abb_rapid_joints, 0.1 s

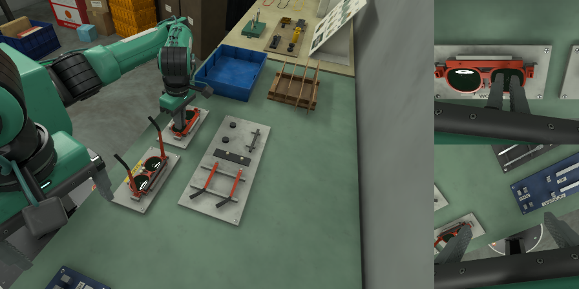R joints 129 19 -98 88 126 -97 68, 525 -28 1017, 0 0 -100, 0 -100 0, 110. L joints 128 87 -109 137 105 -101 57, 350 380 819, 0 0 -100, 9 -100 0, 10. Torso joints 373. Base. Camera 768 -48 1343, -38 58 -72, 81 58 5
T_ROB_R: MoveAbsJ [128.5,19.3,-97.6,87.9,126.0,-97.1,68.4], vmax, fine, tool0;
T_ROB_R: g_MoveTo 110.0;
T_ROB_L: MoveAbsJ [128.2,87.0,-109.3,137.3,104.8,-101.3,56.5], vmax, fine, tool0;
T_ROB_L: g_MoveTo 10.4;
Set_torso [372.8];
Set_base [0.0,0.0,0.0];

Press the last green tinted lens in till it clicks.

T_ROB_R: MoveAbsJ [128.7,19.4,-97.5,88.0,126.1,-97.1,68.4], vmax, fine, tool0;
T_ROB_L: MoveAbsJ [133.3,84.8,-112.1,133.1,107.0,-102.7,48.1], vmax, fine, tool0;
T_ROB_L: g_MoveTo 26.0;
Set_base [0.2,0.1,0.0];
